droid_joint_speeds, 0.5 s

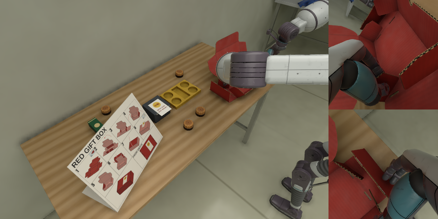R joints 105 54 -110 118 69 -63 144, 587 -151 862, -6 65 -76, 28 -72 -63, 91, tips 21 2 153, 29 113 155, 6 114 155. L joints 110 44 -124 101 87 -13 -41, 698 106 822, 39 0 -92, -2 100 -1, 0, tips 24 -53 150, 28 -71 154, 7 -67 151. Torso joints 497. Base. Camera 188 1099 1697, 52 -46 -72, -69 -72 -4

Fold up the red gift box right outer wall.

[0.01, -0.03, 0.04, -0.12, 0.04, -0.14, 0.22, 0.56, 0.002, 0.052, -0.002, -0.001, -0.035, -0.001, 0.000, -0.018, -0.002, 0.00, 0.00, 0.00, 0.00, 0.00, 0.00, 0.00, 1.00, 0.000, 0.000, 0.000, 0.000, 0.000, 0.000, 0.000, 0.000, 0.000, 0.000, 0.000, 0.000, 0.000]
